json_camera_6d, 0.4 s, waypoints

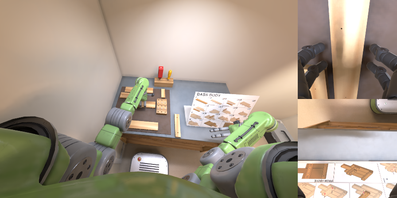R 520 243 666, 0 55 83, -100 -4 3, 126, tips 18 -101 127, 18 102 129, -18 102 129, -18 -103 129. L -46 32 886, 0 55 83, -8 83 -55, 75, tips 19 45 147, 18 -46 147, -18 -45 147, -18 45 147. Base. Camera 809, 0 -55 -83
{"right": {"position": [0.520, 0.243, 0.666], "rotation": [-0.051, 0.833, -0.551, -0.999, -0.044, 0.026], "gripper": 0.126, "thumb": [0.018, -0.101, 0.127], "index": [0.018, 0.102, 0.129], "middle": [-0.018, 0.102, 0.129], "ring": [-0.018, -0.103, 0.129]}, "left": {"position": [-0.046, 0.032, 0.886], "rotation": [0.997, 0.064, -0.045, -0.078, 0.832, -0.549], "gripper": 0.075, "thumb": [0.019, 0.045, 0.147], "index": [0.018, -0.046, 0.147], "middle": [-0.018, -0.045, 0.147], "ring": [-0.018, 0.045, 0.147]}, "base": [0.000, 0.000, 0.000]}

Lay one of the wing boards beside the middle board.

{"right": {"position": [0.520, 0.243, 0.666], "rotation": [-0.051, 0.833, -0.551, -0.999, -0.044, 0.026], "gripper": 0.126, "thumb": [0.018, -0.101, 0.127], "index": [0.018, 0.102, 0.129], "middle": [-0.018, 0.102, 0.129], "ring": [-0.018, -0.103, 0.128]}, "left": {"position": [-0.046, 0.046, 0.907], "rotation": [0.997, 0.065, -0.045, -0.079, 0.833, -0.547], "gripper": 0.075, "thumb": [0.019, 0.046, 0.147], "index": [0.018, -0.046, 0.147], "middle": [-0.018, -0.046, 0.147], "ring": [-0.018, 0.046, 0.147]}, "base": [0.000, 0.000, 0.000]}
